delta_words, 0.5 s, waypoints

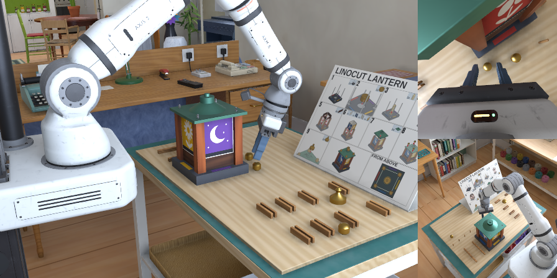R 121 485 1264, -34 94 1, 2 0 100, 41. Base. Camera 1368, -1 33 94, 100 3 0

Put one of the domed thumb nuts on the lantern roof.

R right 1 down 35 near 1
